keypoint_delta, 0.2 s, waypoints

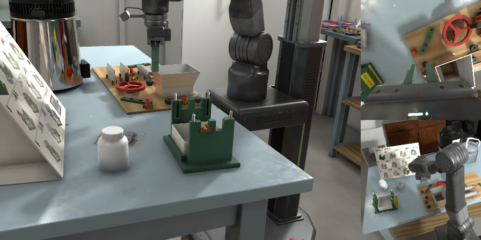R -67 294 1189, 0 100 0, -7 0 100, 26. Base. Camera 1256, 1 36 93, 100 -3 0

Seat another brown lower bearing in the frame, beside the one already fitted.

R483504551498501501501500501 B500500500
